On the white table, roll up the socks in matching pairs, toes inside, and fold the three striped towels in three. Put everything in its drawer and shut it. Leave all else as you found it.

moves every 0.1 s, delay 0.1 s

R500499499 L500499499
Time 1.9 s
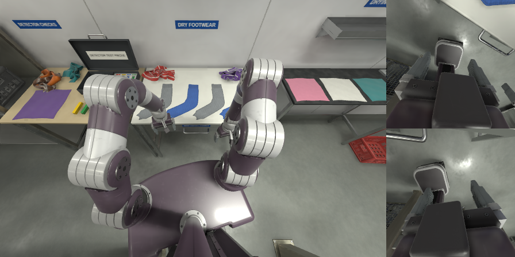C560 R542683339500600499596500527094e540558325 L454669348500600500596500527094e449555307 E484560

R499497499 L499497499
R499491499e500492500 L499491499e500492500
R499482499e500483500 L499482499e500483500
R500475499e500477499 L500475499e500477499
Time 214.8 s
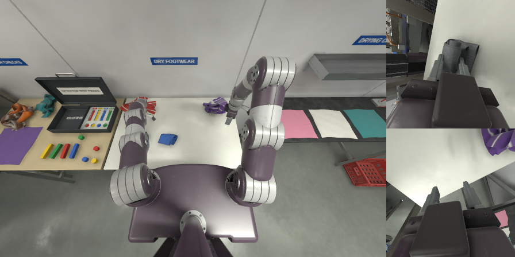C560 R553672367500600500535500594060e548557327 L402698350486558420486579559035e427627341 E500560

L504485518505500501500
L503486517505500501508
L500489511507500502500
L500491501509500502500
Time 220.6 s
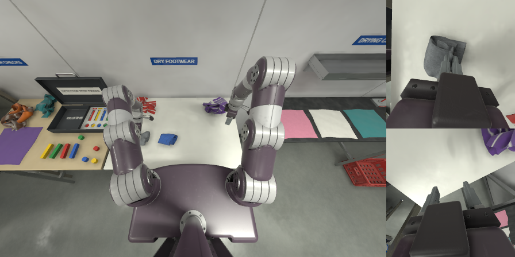C560 R553672367500600500535500594060e548558327 L400701355482591463479533592008e423591340 E500560

L501483494509500503500
L502483493509500503500
L502484492511500502500
L502486491512500502500
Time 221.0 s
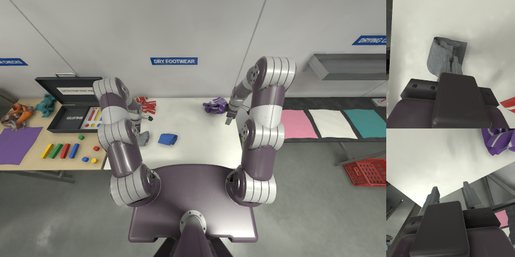C560 R553672367500600500535500594060e548558327 L400695352478595477478518596008e424579336 E500560

L502487488513500503500
L503488486513500503500
L505489484513500503500
L506491483512500502500
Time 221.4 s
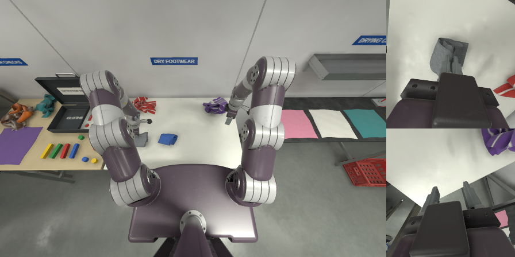C560 R553672367500600500535500594060e548558327 L402690346473596498478496598008e425569329 E500560

L505495487
hold
L500501499500500500500
hold
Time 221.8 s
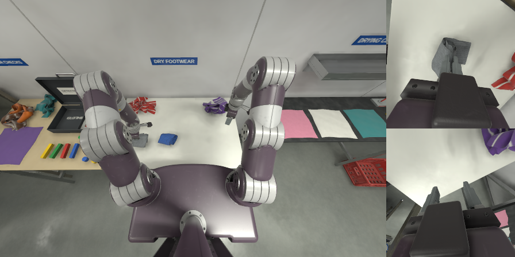C560 R553672368500600500535500594060e548558328 L402689344473596501478493597008e425567326 E500560

hold
hold
Re499501501 L502499488506500499500e499499484
Re499501501 L503500479512501497500e500500463
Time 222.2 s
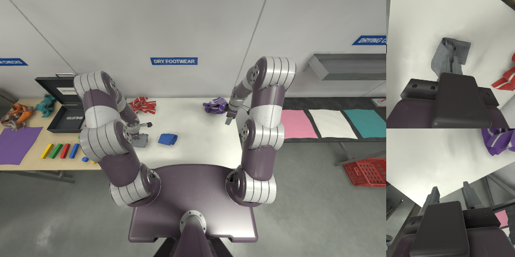C560 R553672367500600500535500594060e548558327 L402690343473596504478490597008e425567323 E500560

Re499501501 L505501474514501496500e504505448
Re500502501 L505503474513501496500e511512441
Re500502501 L505506476511501497500e515517442
Re499501501 L503509478509501499500e511517456
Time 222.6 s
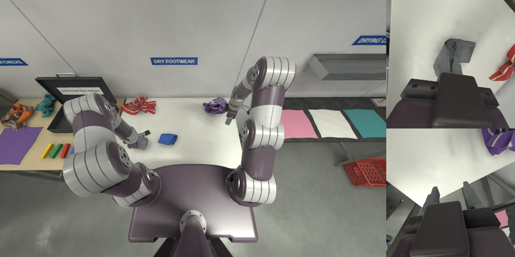C560 R553672368500600500535500594060e548558328 L404691334478595524479472594008e429571300 E500560

L502510481508501499500e501512477
L503511483508501498500e492508491
L504518480510502497500e480513499
L504524478512502497500e470522499
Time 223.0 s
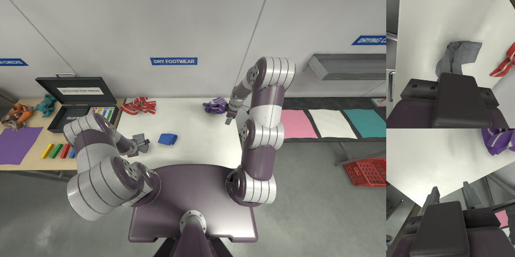C560 R552673368500600500535500594060e548558328 L404697326480591536480460590008e425577294 E500560

L505517483509502498500e477519498
L503506492e491508498
Le498502500
hold
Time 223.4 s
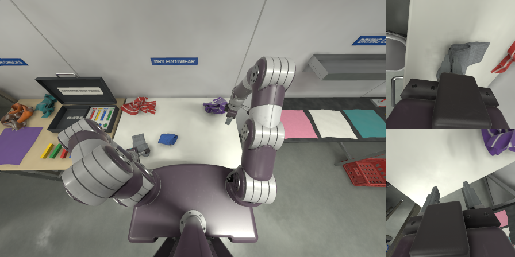C560 R553672368500600500535500594060e549558328 L405701322483588543481454587008e420581293 E500560

hold
hold
L499499503501500500507
Re500501500 L498498506501500500522e497499507
